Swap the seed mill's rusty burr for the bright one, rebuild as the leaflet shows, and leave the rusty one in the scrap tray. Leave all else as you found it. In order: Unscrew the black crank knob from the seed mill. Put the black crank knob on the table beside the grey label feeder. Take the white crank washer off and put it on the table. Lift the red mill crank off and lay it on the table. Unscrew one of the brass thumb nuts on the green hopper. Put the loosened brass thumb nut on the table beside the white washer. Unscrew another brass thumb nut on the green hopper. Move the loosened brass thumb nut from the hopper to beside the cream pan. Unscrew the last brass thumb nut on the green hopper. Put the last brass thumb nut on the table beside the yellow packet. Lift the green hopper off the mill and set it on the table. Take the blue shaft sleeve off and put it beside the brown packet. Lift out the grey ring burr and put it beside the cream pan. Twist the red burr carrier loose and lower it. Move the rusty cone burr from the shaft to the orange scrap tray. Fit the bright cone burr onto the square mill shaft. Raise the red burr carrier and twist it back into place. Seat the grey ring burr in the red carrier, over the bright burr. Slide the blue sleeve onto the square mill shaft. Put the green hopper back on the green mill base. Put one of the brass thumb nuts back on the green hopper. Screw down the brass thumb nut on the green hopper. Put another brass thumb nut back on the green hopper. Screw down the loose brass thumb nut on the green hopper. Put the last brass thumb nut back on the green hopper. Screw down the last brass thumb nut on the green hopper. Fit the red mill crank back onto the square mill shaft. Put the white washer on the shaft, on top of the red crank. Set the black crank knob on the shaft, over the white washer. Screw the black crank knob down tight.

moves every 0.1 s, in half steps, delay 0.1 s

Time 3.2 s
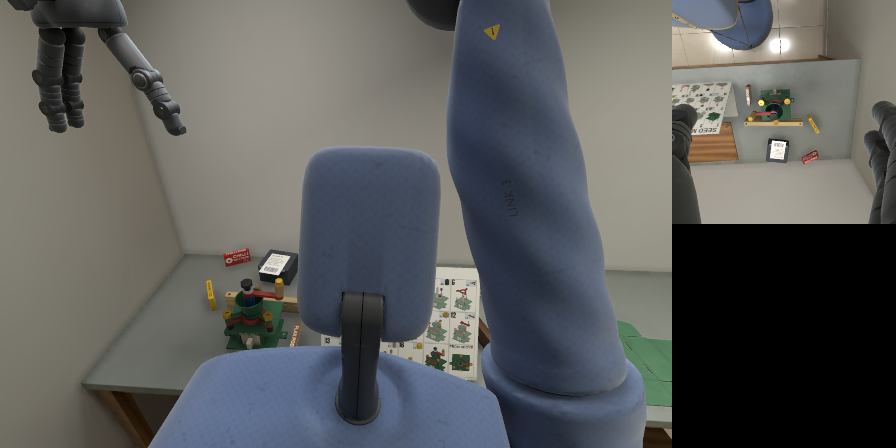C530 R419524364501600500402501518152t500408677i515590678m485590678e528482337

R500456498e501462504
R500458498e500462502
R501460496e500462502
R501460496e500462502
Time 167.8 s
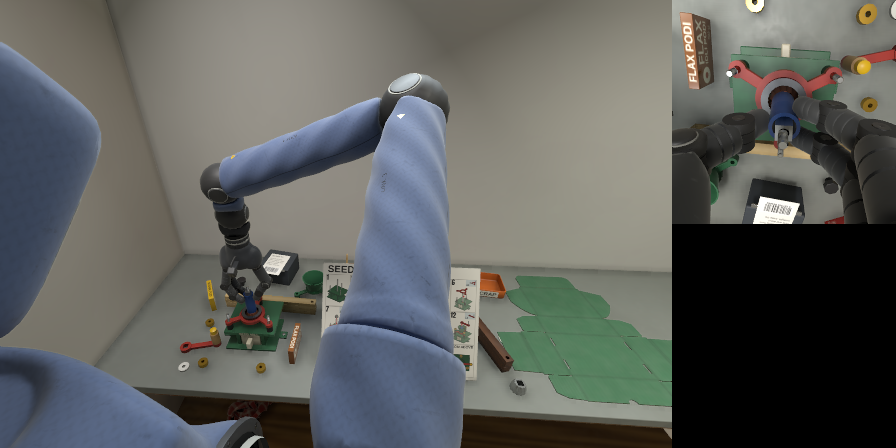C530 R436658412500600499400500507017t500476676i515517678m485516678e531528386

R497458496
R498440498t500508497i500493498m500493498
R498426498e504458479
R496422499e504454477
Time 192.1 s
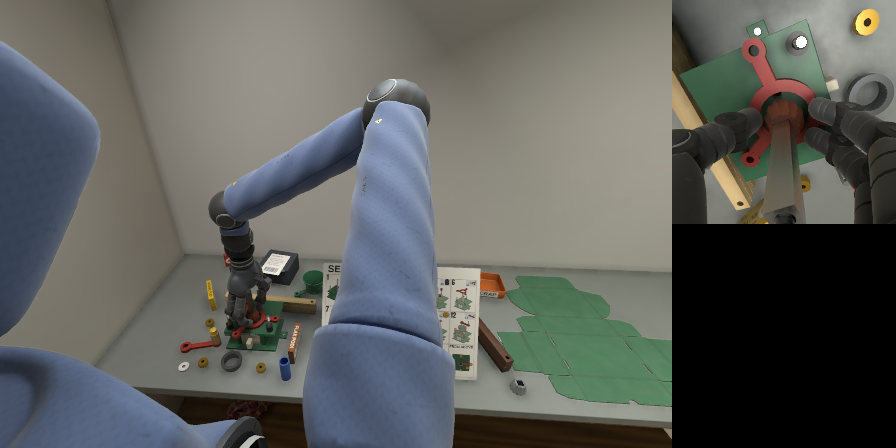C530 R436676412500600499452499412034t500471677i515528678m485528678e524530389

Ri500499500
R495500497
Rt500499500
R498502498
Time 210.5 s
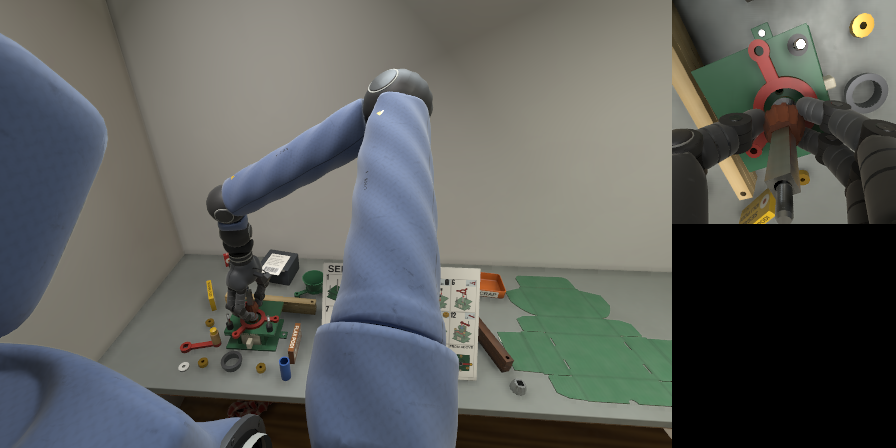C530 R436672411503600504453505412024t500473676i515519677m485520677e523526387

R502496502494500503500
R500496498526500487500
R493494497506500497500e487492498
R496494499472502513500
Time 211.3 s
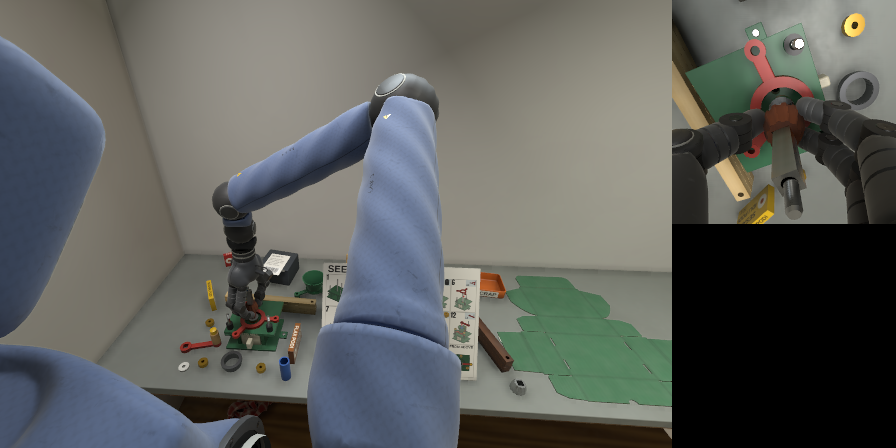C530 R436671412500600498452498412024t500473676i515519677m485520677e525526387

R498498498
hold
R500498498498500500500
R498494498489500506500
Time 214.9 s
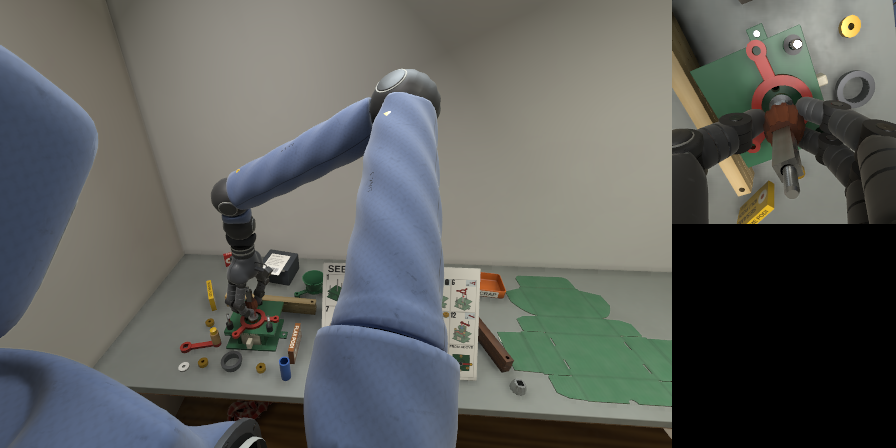C530 R436669412501600500453500412023t500474676i515519677m485520677e522523386

R496494499474500513500e546530506
R502496502494500503500
R500496498526500487500
R493494497506500497500
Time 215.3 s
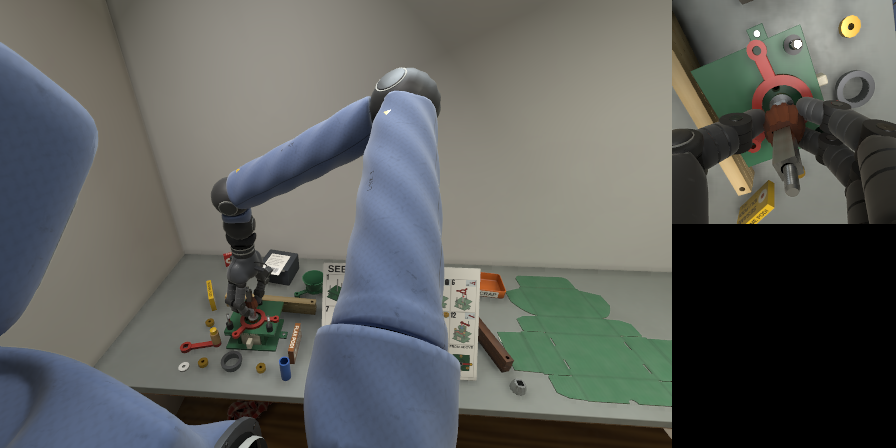C530 R436668412501600500453500412023t500474676i515520677m485520677e522523386

R496494499474500513500
R502496500494500503500
R500496498526500487500e450468495
R493494497506500497500
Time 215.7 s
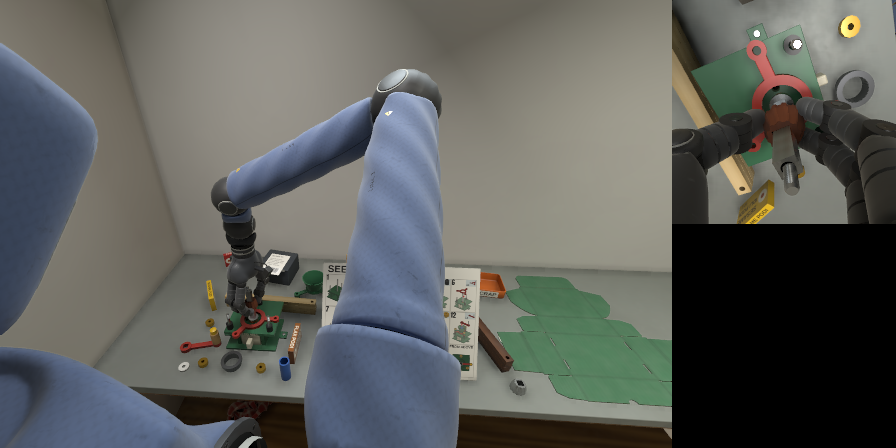C530 R436668412501600500453501412023t500474676i515519677m485520677e522522386

R496492499474500513500
R502496502494500503500
R500496498524500487500
R493494497504500497500e489492498
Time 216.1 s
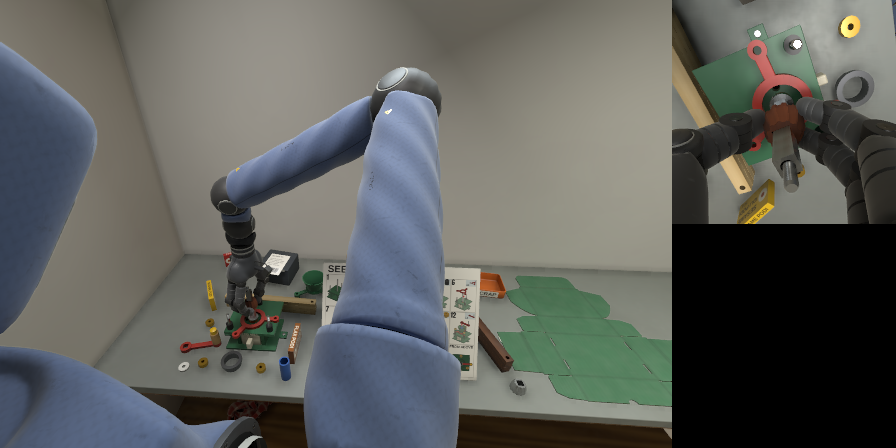C530 R436668412501600500453501412023t500474676i515519677m485520677e522523386

R496494499472502513500
R502496502483502509500
R500496500509500496500
R495494497513498493500
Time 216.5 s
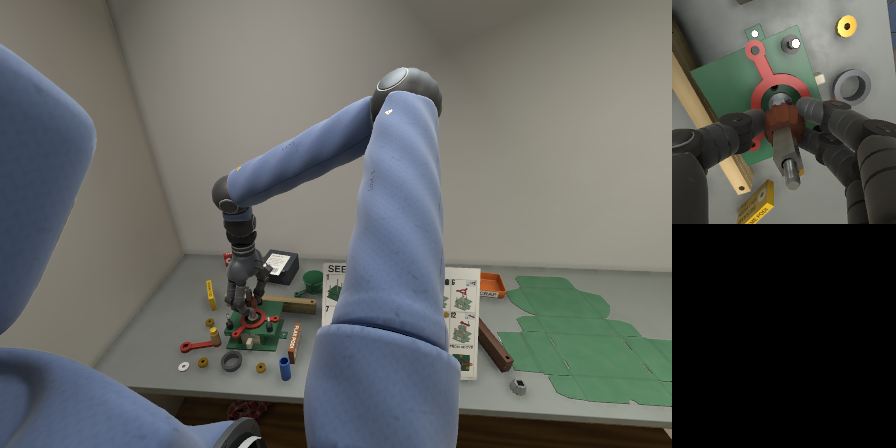C530 R436668412498600495452494412023t500474676i515520677m485520677e526524386

hold
hold
hold
R500496498489502506500
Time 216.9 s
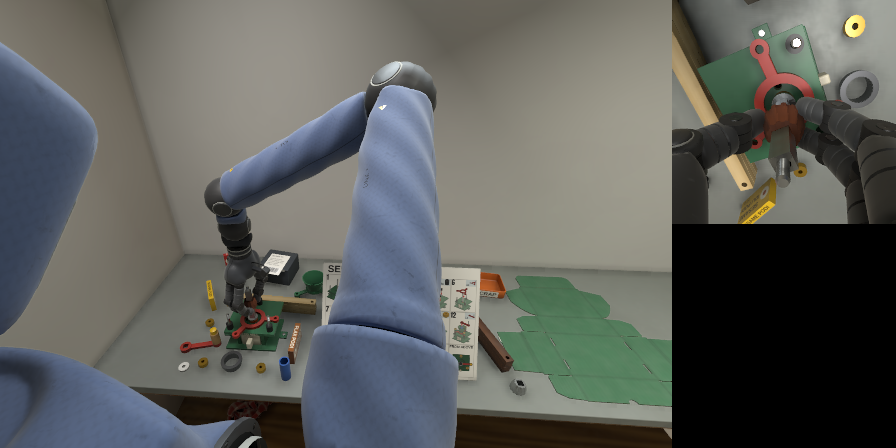C530 R436667412500600499453499412023t500474676i515519677m485520677e525524386

R498494498483502509500
R498494498507500495500
R495494495531498482500
R493494495506500497500e487490498
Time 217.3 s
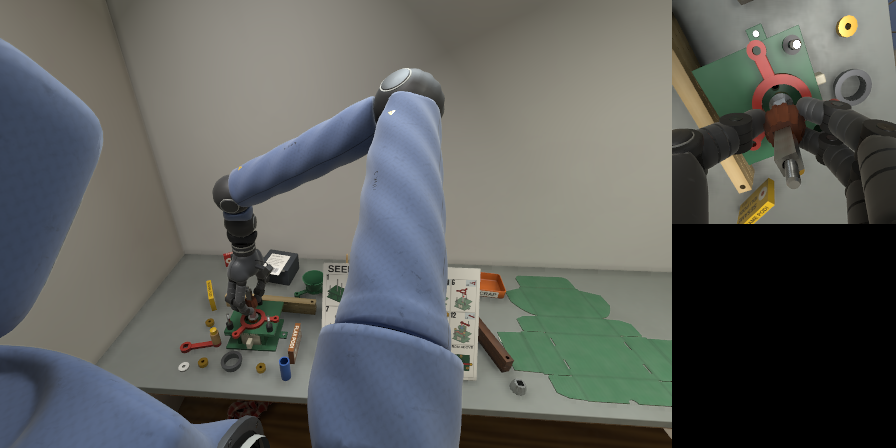C530 R436667412501600500452500412023t500474675i515520677m485520677e522522386

R498494500474500513500e548532505
R502496502494500503500
R500496498526500487500
R493492497506500497500e489492498
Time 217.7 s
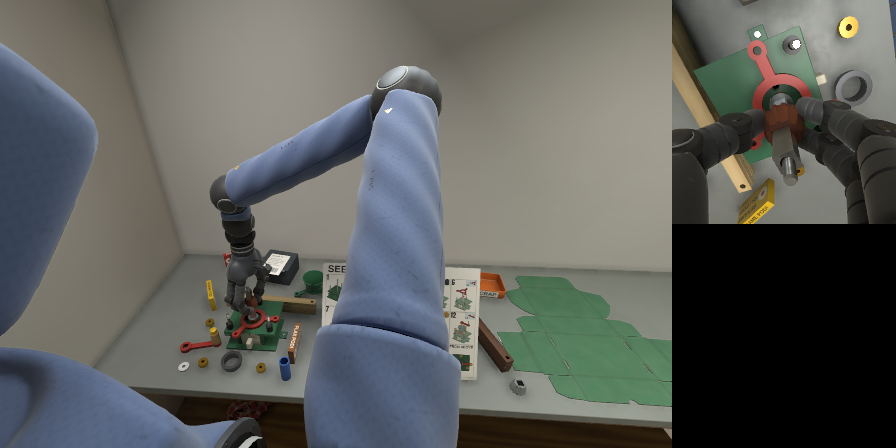C530 R436667412501600500452501412023t500474676i515519677m485520677e522522386

R496494499474500513500e545528504
R502496500494500503500
R500496498524500487500
R493494497506500497500
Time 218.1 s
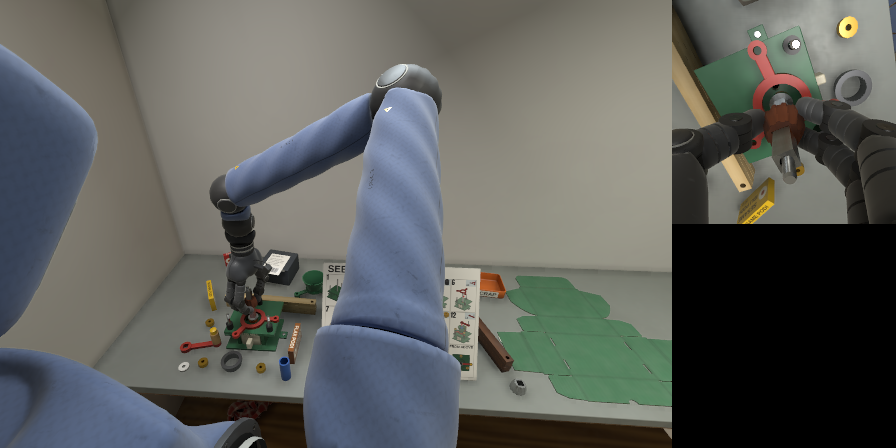C530 R436666412501600500453501412023t500473676i515519677m485520677e522521385

R496494499474500513500
R502496500494500503500
R500496498526500487500e452468495
R493492497506500497500
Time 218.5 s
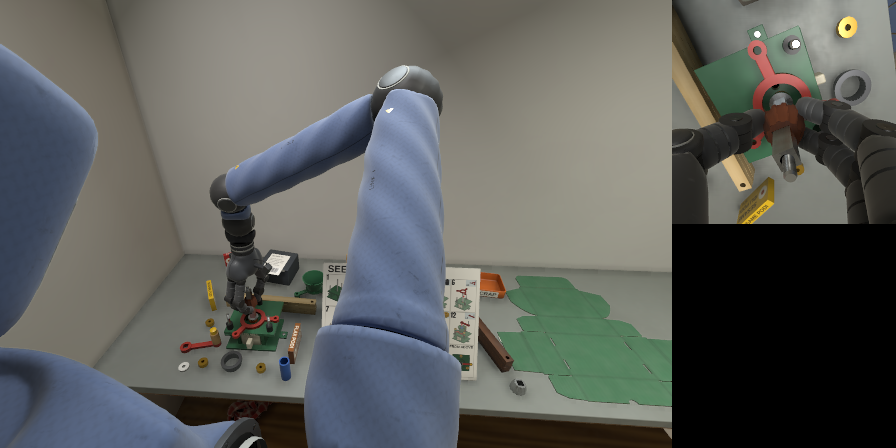C530 R436666412501600500453501412023t500474676i515519677m485520677e522521385

R496492499474500513500
R502496502494500503500
R500496498524500487500e452470495
R493494495504500497500
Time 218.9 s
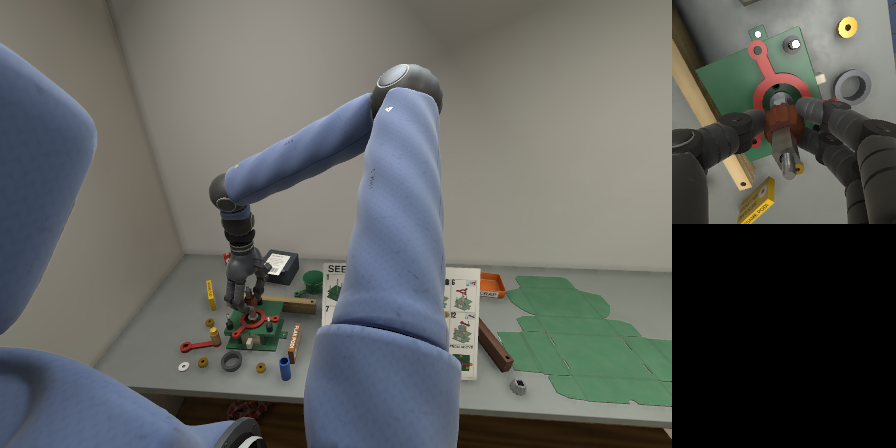C530 R436666412501600500453501412023t500474676i515519677m485520677e522521385

R496494499474502513500
R502496502494502503500
R500496498526500487500
R493494497506500497500e491492498
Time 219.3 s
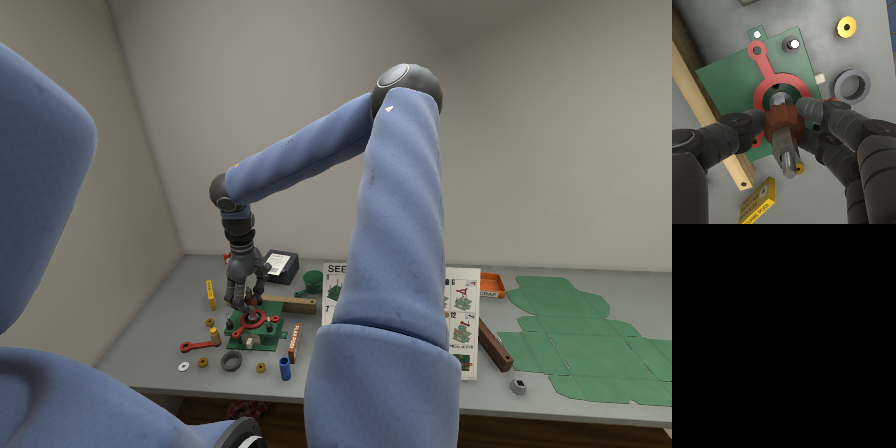C530 R436666412501600500452501412023t500474676i515519677m485520677e522521385

R496494499474500513500e548532505
R502494502494500503500
R500496498526500487500
R493494497504500497500e492496500
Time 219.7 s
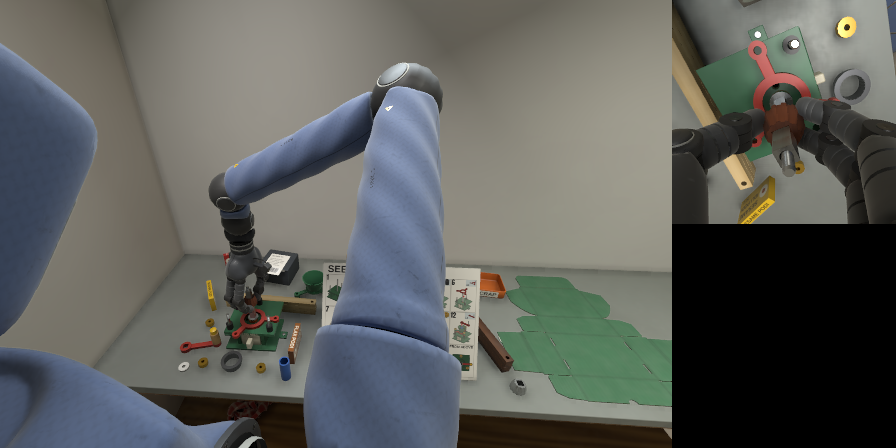C530 R436665412501600501452501412023t500474676i515519677m485520677e522521385

R496494499474500513500e548530505
R502496502495500505500
R500496498524500487500
R493494497506500497500
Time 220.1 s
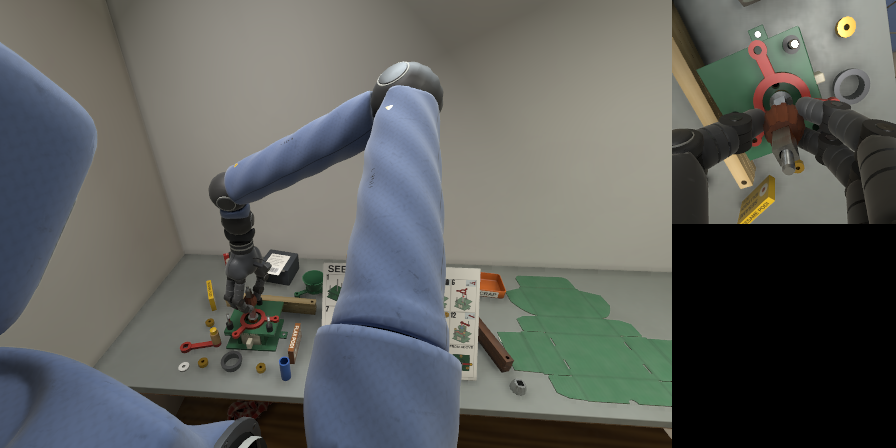C530 R436665412501600500452500412023t500473676i515519677m485520677e523521385

R496494499474500513500e548532505
R502494502494500503500
R500496498526500487500
R493494495506500497500
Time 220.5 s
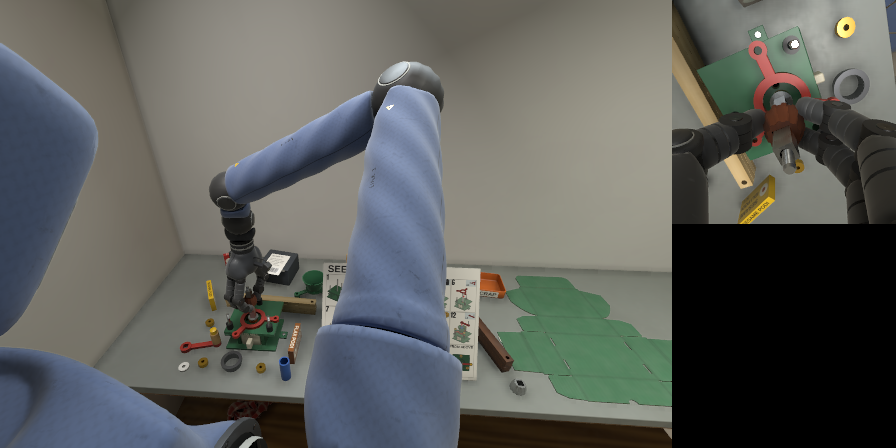C530 R436665412501600501452501412023t500474676i515519677m485520677e522520385

R496494499474500513500e546532506
R502496502494500503500
R500496498524500487500
R493494497504500497500
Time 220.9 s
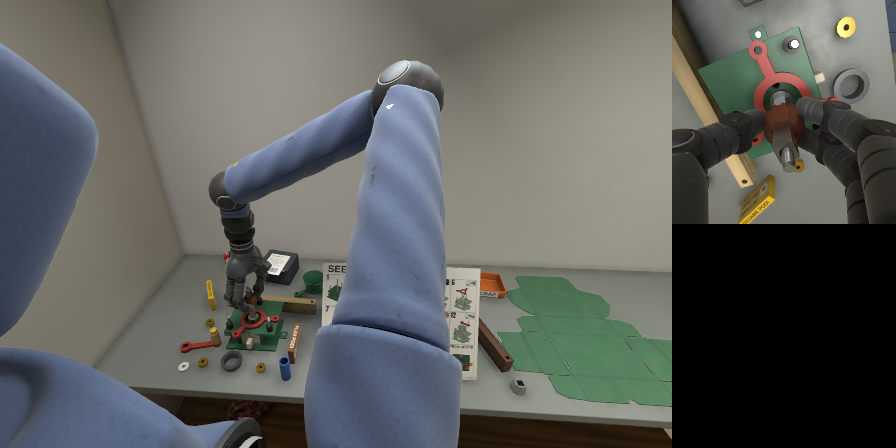C530 R436664412501600500452501412023t500474676i515519677m485520677e523520385

R496494499474500513500
R502496502494500503500e510504500
R500496498526500487500
R493492495506500497500
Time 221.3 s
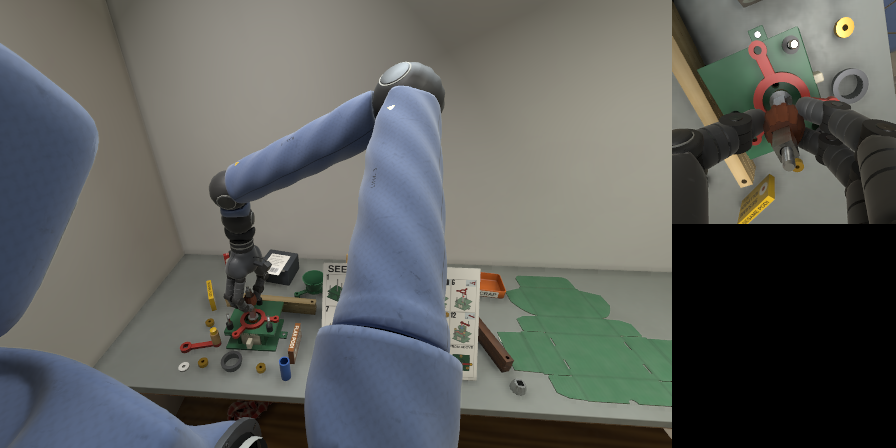C530 R436664412501600500452500412023t500474676i515519677m485520677e522520384

R496494499472500513500
R503496504483500509500
R500496500509500496500
R495494497513500493500
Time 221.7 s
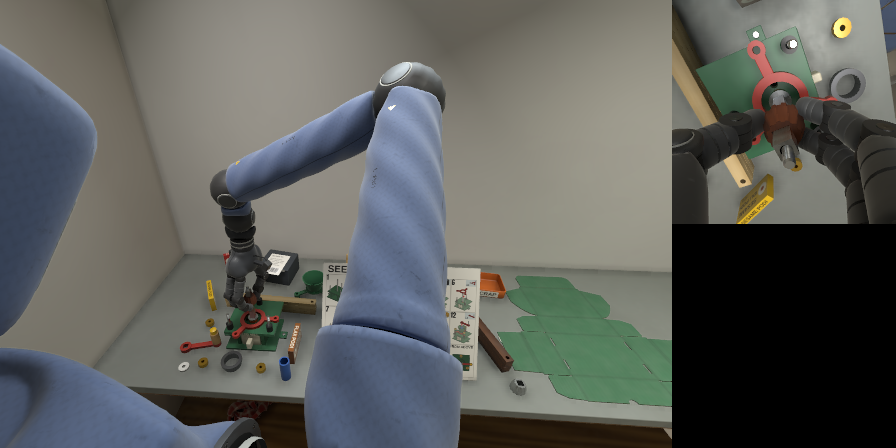C530 R436664412498600495452495412023t500474676i515519677m485520677e526522385

hold
hold
hold
R498496500489500506500e517512503
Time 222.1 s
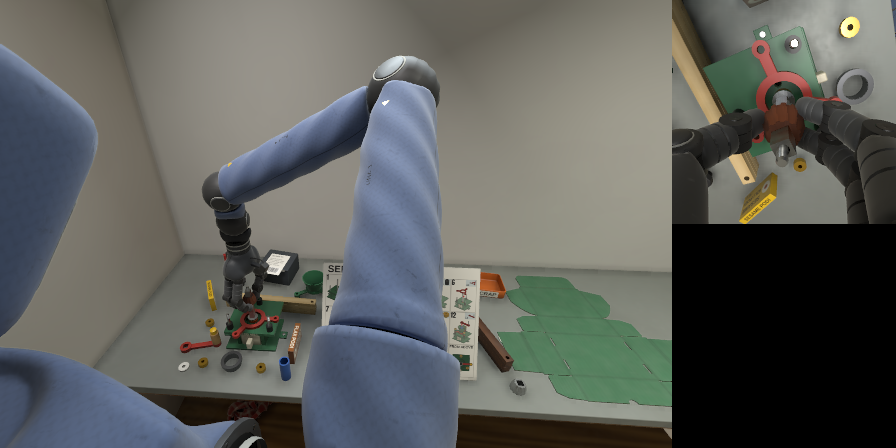C530 R436663412500600499452499412023t500473676i515519677m485520677e526522385

R498496500481500510500
R498496498507500495500
R495496497531500482500
R493494497506500497500
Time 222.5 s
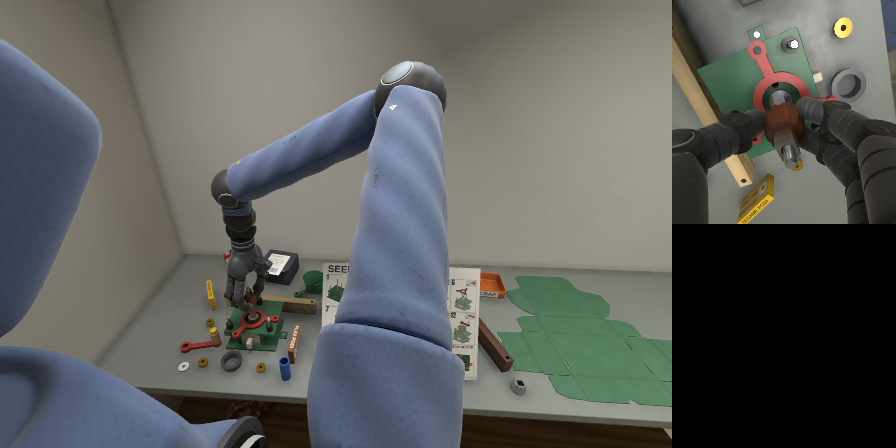C530 R436663412501600500452501412023t500474675i515519677m485520677e522520385

R498494500474500515500e550532505
R502496502494500503500
R500496498526500485500
R493492495506500497500
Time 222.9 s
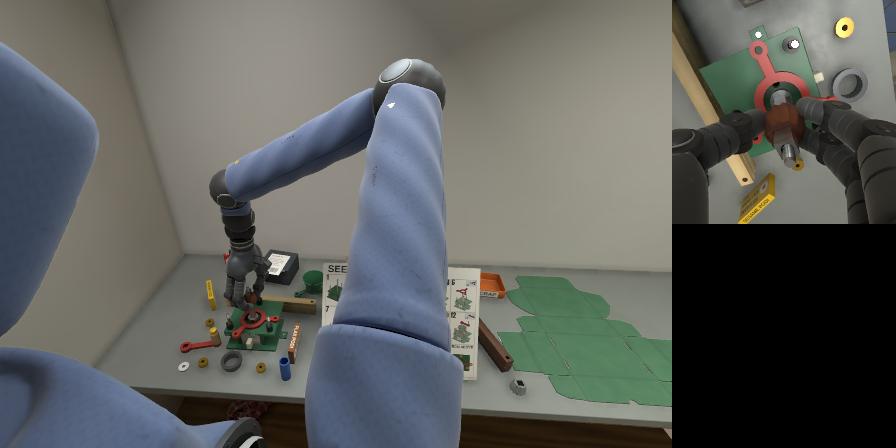C530 R436663412501600500452501412023t500474675i515520677m485521677e522519384

R496492499474500515500
R502496502494500503500e510504500
R500496498526500487500
R493494495506500497500
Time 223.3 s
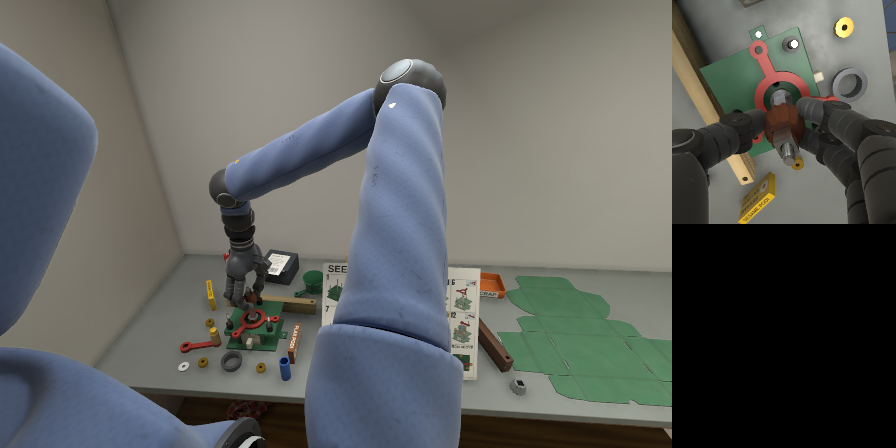C530 R436663412501600500452501412023t500474676i515520677m485520677e523519384

R496494499474500513500
R500496502493500503500
R500496498524500487500
R493494497506500497500e489492498
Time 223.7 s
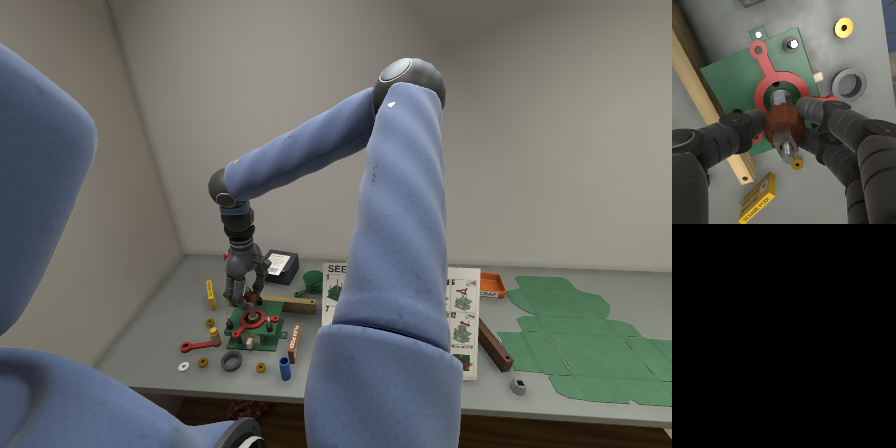C530 R436663412501600500452500412023t500474676i515519677m485520677e523519384

R496494499474500513500
R500494500494500503500
R500496498526500487500
R493494497506500497500
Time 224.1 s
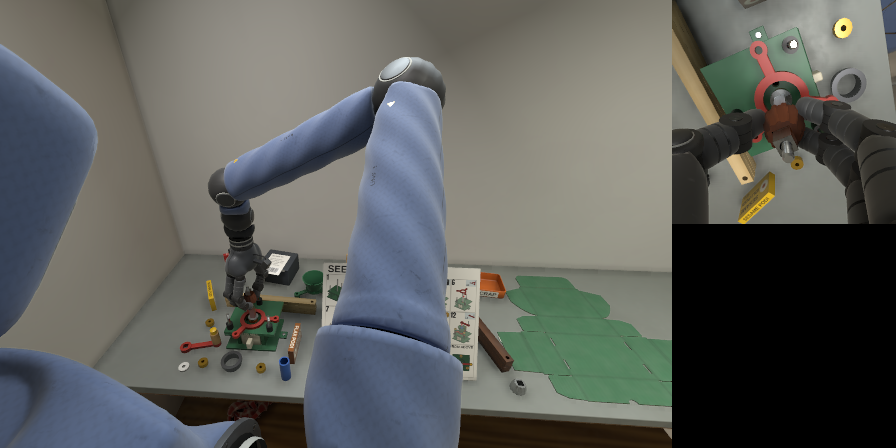C530 R436662412501600500452501412023t500474676i515519677m485520677e523519384

R496494499474500513500e546534508
R502496502494500503500
R500496500524500487500
R493494497504500497500
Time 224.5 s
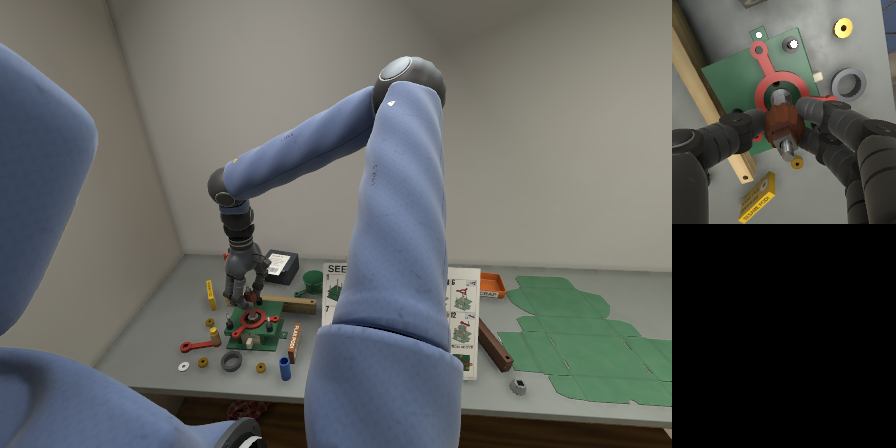C530 R436662412501600501452501412023t500474676i515519677m485520677e523519384

R496494499474500513500e546530506
R502496502494500503500
R498496498526500487500
R493494495506500497500
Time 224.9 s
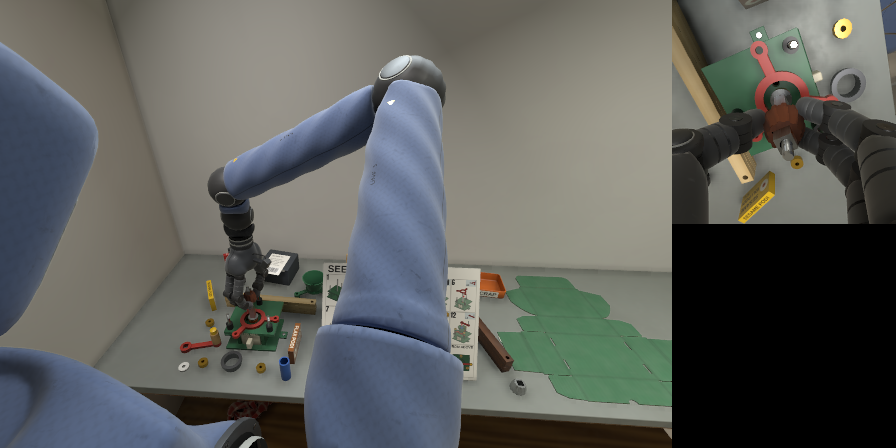C530 R436662412501600500452501412023t500474676i515519677m485520677e523518384

R496494499474500513500
R502496502494500503500e512504500
R500496500524500487500
R493492497504500497500
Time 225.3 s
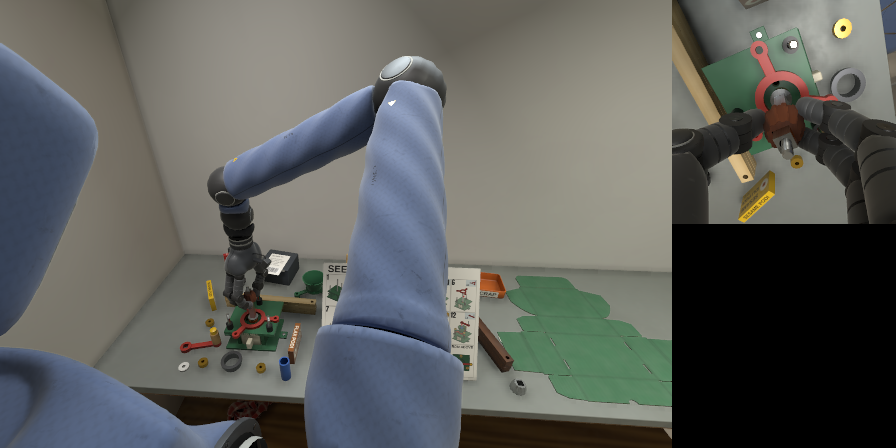C530 R436661412501600500452501412023t500474676i515519677m485520677e522518383

R496494499474500513500
R500496502494500503500
R500496498526500487500
R493494497506500497500e491492498
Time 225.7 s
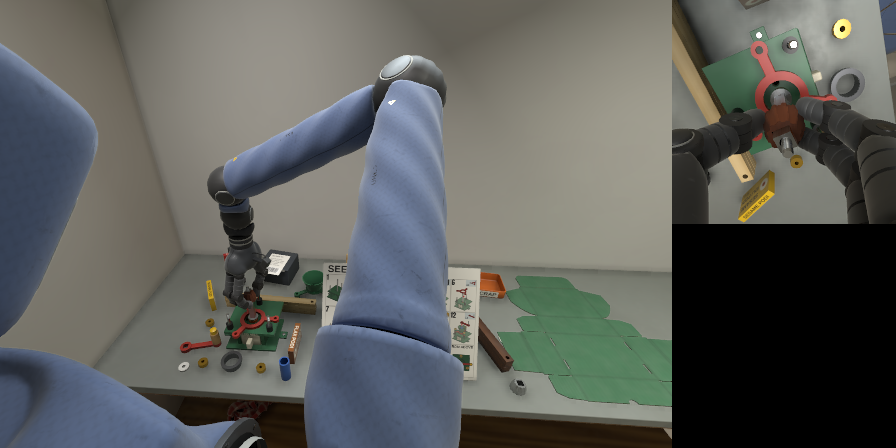C530 R436661412501600500452501412023t500474676i515519677m485520677e523518384

R496494499474500513500e546530506
R500496502494500503500
R500496498524500487500t500537481i500473487
R493492497506500497500
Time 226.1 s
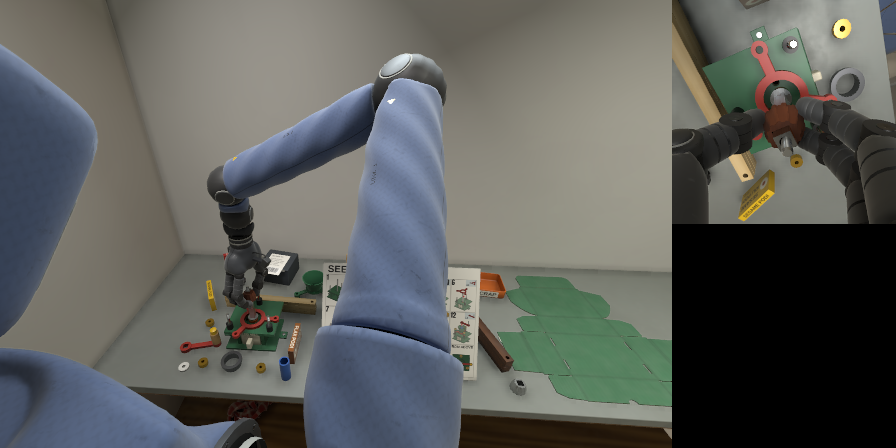C530 R436661412501600500453501412023t500474676i515519677m485520677e523517383

R496494499474500513500
R500496500494500503500e513506502
R498496498524500487500e454466492
R493492495504500497500
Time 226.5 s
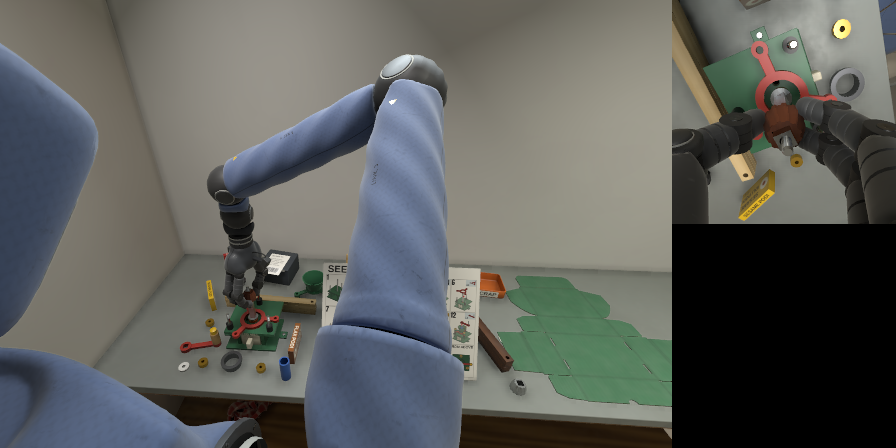C530 R436660412501600500453501412023t500474675i515520677m485521677e523517383

R496494499472500515500
R502496502483500509500
R500496500509500496500
R493494497513500493500
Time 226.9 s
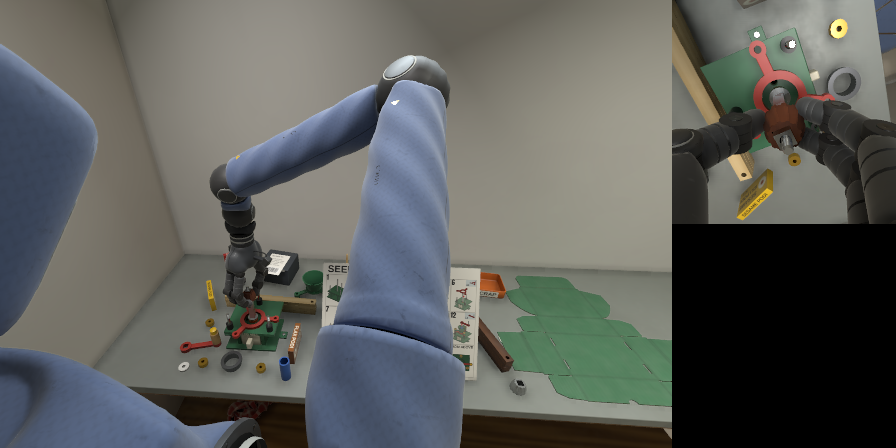C530 R436660412498600495453494412023t500474675i515519677m485521677e527520384

hold
hold
R498496500500500500500
R498496500498500500500
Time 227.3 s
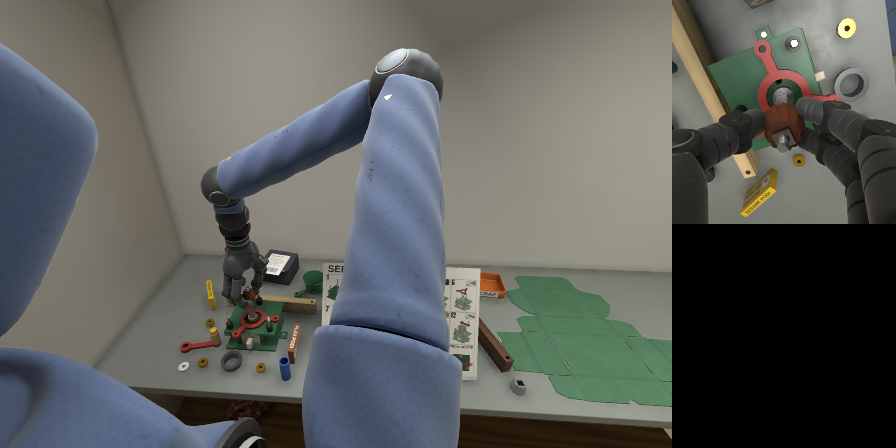C530 R436660412500600499453499412023t500474675i515519677m485520677e526519383

R500500498489500506500
R500500500483500509500
R500500498507500495500e482490499
R495496497531500482500
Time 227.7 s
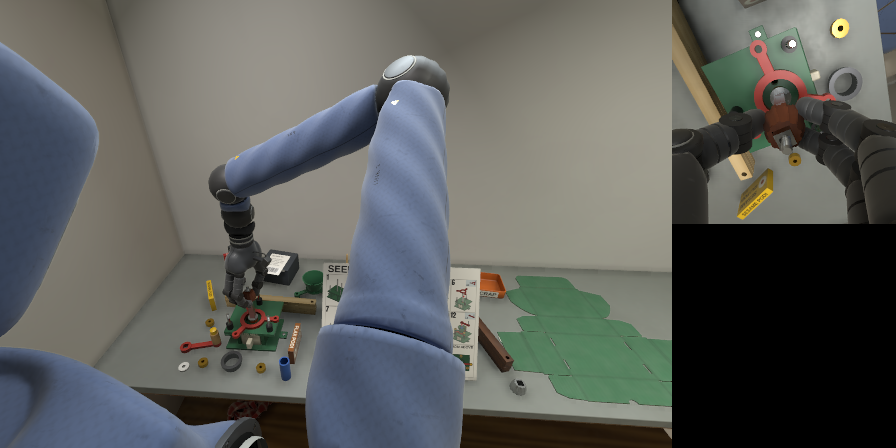C530 R436660412497600493453492412023t500474675i515520677m485521677e527520384

R493494495507500495500
R498494498474502513500
R502496502494500503500
R500496498526500487500e452466493
